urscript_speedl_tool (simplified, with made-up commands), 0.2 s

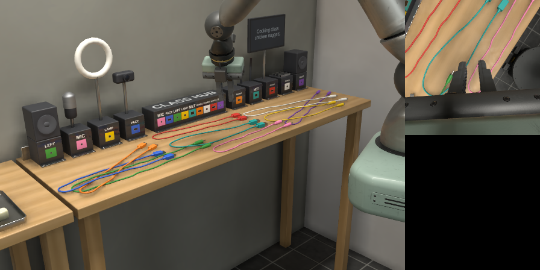R 58 360 1277, 8 94 32, 97 0 -25, 18. Camera 497, -1 35 94, 100 3 0

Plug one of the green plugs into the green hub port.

speedl(in_tool([-0.116, -0.121, 0.059, -0.24, 0.17, 0.64]), a=5)
rq_move(232)
